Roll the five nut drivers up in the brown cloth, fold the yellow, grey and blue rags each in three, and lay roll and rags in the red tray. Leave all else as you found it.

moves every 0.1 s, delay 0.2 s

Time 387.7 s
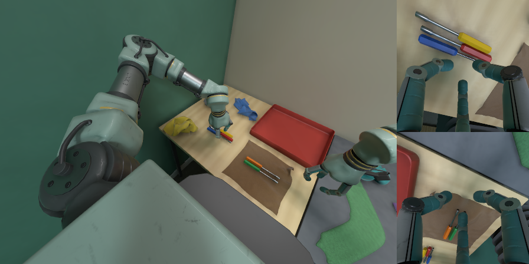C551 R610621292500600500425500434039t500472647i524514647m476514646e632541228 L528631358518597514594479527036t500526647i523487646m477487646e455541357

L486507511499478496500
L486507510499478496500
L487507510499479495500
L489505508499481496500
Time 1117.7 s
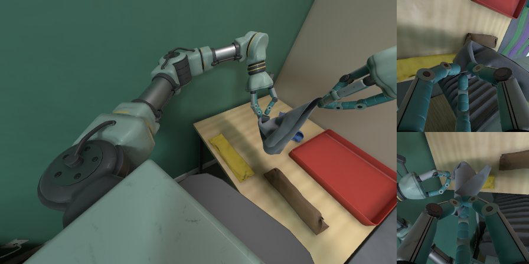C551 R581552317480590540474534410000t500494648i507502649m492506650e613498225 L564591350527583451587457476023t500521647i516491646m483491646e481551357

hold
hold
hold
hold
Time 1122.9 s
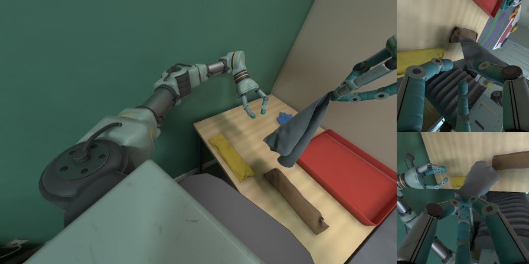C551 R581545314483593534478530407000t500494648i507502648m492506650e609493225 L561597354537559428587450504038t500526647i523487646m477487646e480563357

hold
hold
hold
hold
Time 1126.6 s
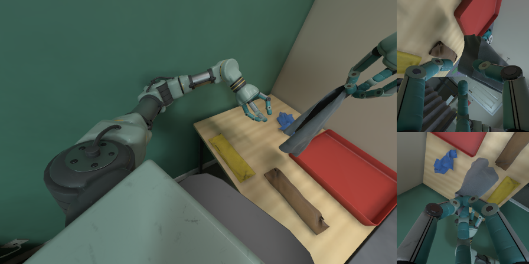C551 R595545318519593532409529470000t500494648i507502649m493506650e594482229 L567595348566555449575455549038t500526647i523487646m477487646e461575357

R507499502500519500500e497505516 L511497490499490499500
R507500502500519500500e496506517 L513497489499490499500
R507499502500519499500e492504518 L513497489499490499500
R506499502500520499500 L513497489499490499500
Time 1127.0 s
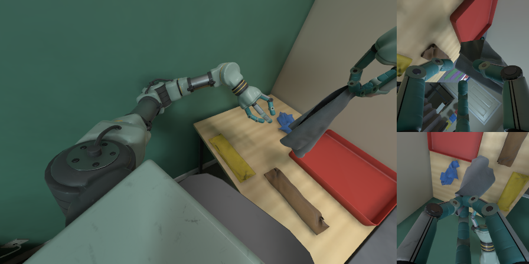C551 R597544320527593526405529493000t500494648i507502649m493506650e590481234 L570595346572554457568456558038t500526647i523487646m477487646e460576356

R506498502500520500500e492506519 L512497489499490499500
R506499503500520500500e496509519 L513497489499490499500
R506499503500519500500e496510519 L513497488500490499500
R507499503500519500500e496511520 L514497488500490499500
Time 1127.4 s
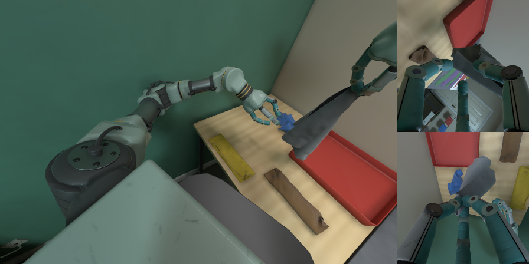C551 R600545321533593519406530516000t500494648i507502649m493506650e587482239 L575594343578553466559456567038t500526647i523487646m477487646e460578356

R507499502500520500500e497512520 L514497488500490499500
R507499502501520500500e496512520 L513496489499490499500
R506499502501520499500e496513520 L513496489499490499500
R507499502500519499500e496514521 L513497489499490500500
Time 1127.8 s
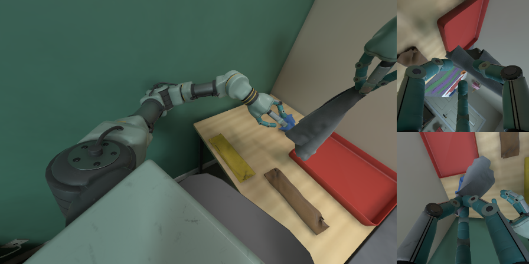C551 R602545322536593510413529539000t500494648i507502649m493506650e586485245 L580594340582552476550456574038t500526647i523487646m477487646e463579356

R507499502500519500500e495515522 L513497489499490500500
R507499503500519500500e494516523 L514497488499490499500e517502498
R507499502500519500500e495517522 L513497488499490499500
R505499502500517500500e495517521 L512497489500491499500
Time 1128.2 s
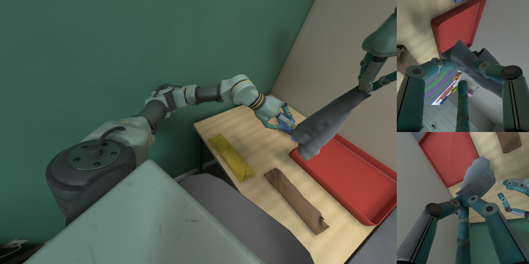C551 R605544323538593501425530559000t500494648i507502649m493506649e584489251 L585593337585551485540456580038t500526647i523487646m477487646e468580355

R505499501500515500500e496515518 L510496492500493499500
Re497512513 L506498494
L503498497500498500500
L500499498
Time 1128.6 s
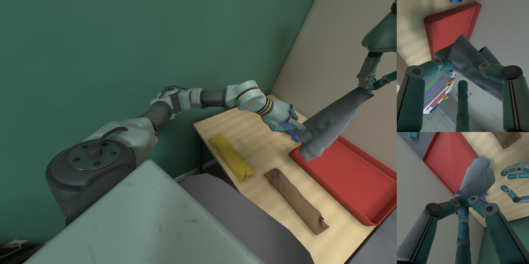C551 R607545325537593493439530574000t500494648i507502649m493506649e582494258 L589592333586550494530457585038t500526647i523487646m477487646e473581354

hold
hold
hold
R500499498
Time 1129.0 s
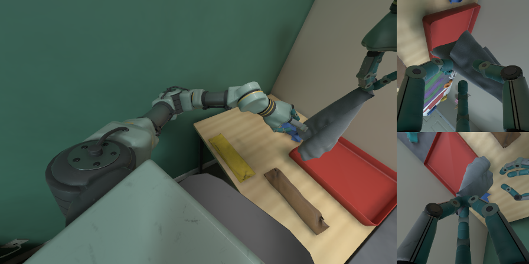C551 R607544325537593492442530576000t500494648i507502649m493506649e582495259 L590592333587550496529457585038t500526647i523487646m477487646e474581354

hold
R500499498501501500500
hold
hold
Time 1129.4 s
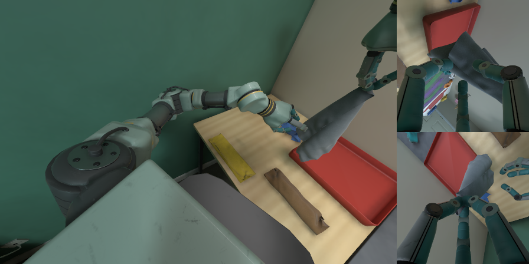C551 R607544325537593492442530576000t500494648i507502649m493506649e582495259 L590592333587550496529457585038t500526647i523487646m477487646e474581354

hold
hold
hold
R500499497
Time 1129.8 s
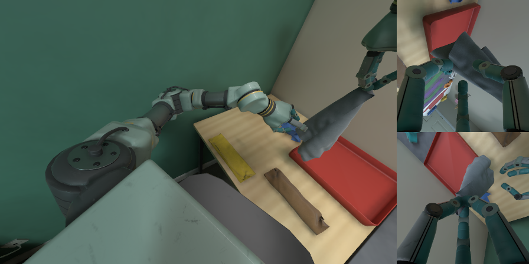C551 R607545325537593492442529576000t500494648i507502649m493506649e582495258 L590592333587550496529457585038t500526647i523487646m477487646e474581354

hold
hold
hold
hold
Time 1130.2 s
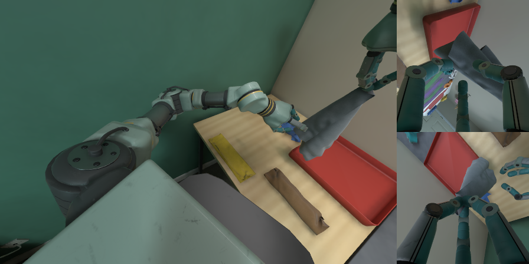C551 R607545325537593492442529576000t500494648i507502649m493506649e583494258 L590592333587550496529457585038t500526647i523487646m477487646e474581354

hold
hold
hold
hold
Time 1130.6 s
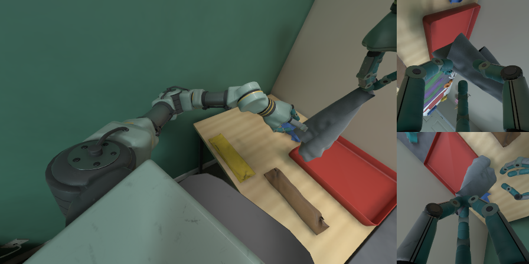C551 R607545325537593492442529576000t500494648i507502649m493506649e583494258 L590592333587550496529457585038t500526647i523487646m477487646e474581354

hold
hold
hold
hold
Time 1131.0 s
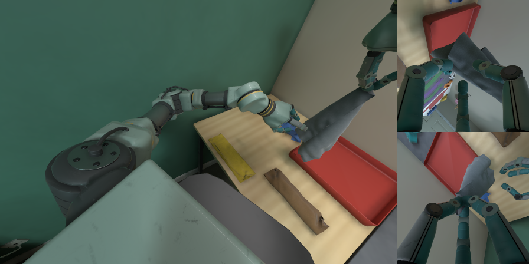C551 R607545325537593492442529576000t500494648i507502649m493506649e583494258 L590592333587550496529457585038t500526647i523487646m477487646e474581354

hold
hold
hold
hold
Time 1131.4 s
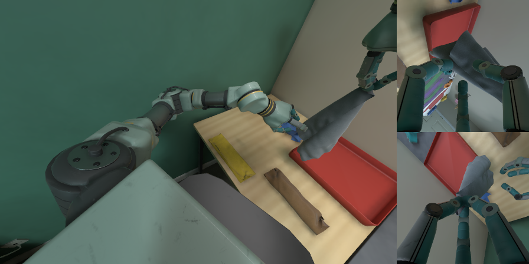C551 R607545325537593492442529576000t500494648i507502649m493506649e583494258 L590592333587550496529457585038t500526647i523487646m477487646e474581354

hold
hold
hold
hold
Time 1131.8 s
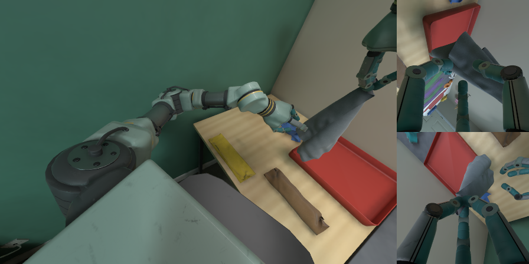C551 R607545325537593492442529576000t500494648i507502649m493506649e583494258 L590592333587550496529457585038t500526647i523487646m477487646e474581354

hold
hold
hold
hold
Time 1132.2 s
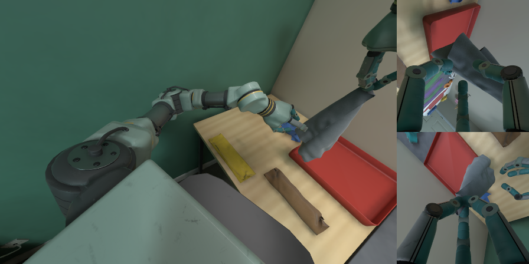C551 R607545325537593492442529576000t500494648i507502649m493506649e583494258 L590592333587550496529457585038t500526647i523487646m477487646e474581354

hold
hold
hold
hold
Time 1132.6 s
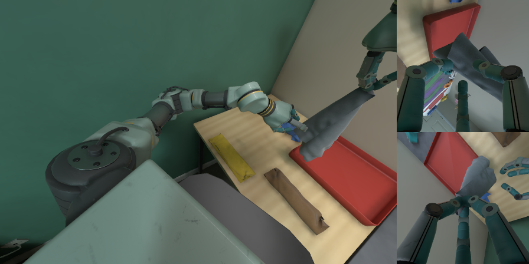C551 R607545325537593492442529576000t500494648i507502649m493506649e583494258 L590592333587550496529457585038t500526647i523487646m477487646e474581354

hold
hold
hold
hold
